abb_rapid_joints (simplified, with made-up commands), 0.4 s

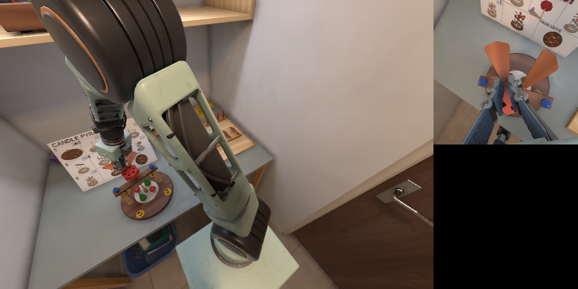R joints -30 22 -7 111 25 32 -41, 491 256 271, 19 28 -94, 71 -70 -6, 11. Torso joints 434. Base. Camera -13 93 789, 56 -35 -74, -53 -85 0
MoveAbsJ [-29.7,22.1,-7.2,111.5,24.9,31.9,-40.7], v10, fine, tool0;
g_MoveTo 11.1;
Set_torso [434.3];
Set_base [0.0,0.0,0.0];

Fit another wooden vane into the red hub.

MoveAbsJ [-29.4,22.2,-6.9,111.4,25.0,32.0,-41.3], v10, fine, tool0;
g_MoveTo 26.1;
